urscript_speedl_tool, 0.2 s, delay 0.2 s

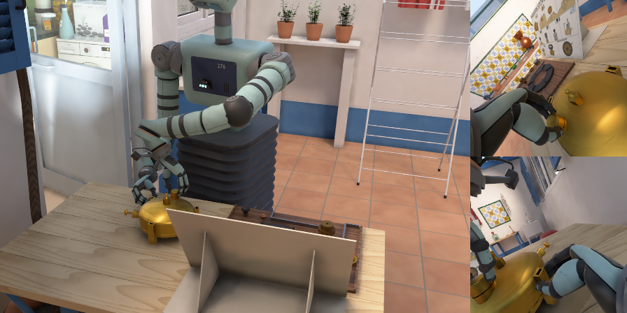R -251 751 1368, 57 36 -74, -79 0 -61, 14, tips 12 25 105, 17 51 105, 4 52 105. L -168 700 1343, 1 100 0, -90 1 44, 21, tips 13 -21 104, 20 -55 105, 5 -55 105. Base. Camera 805, 1 39 92, 100 -3 0

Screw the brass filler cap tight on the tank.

speedl(in_tool([0.000, 0.000, 0.000, 0.00, 0.00, 0.00]), a=5) # right
rq_move(254) # right
set_thumb([0.000, 0.000, 0.000]) # right
set_index([0.000, 0.000, 0.000]) # right
set_middle([0.000, 0.000, 0.000]) # right
speedl(in_tool([0.000, 0.000, 0.000, 0.00, 0.00, 0.00]), a=5) # left
rq_move(175) # left
set_thumb([-0.006, 0.077, 0.016]) # left
set_index([0.006, -0.046, 0.009]) # left
set_middle([0.002, -0.041, 0.008]) # left
set_base([0.000, 0.000, 0.00])
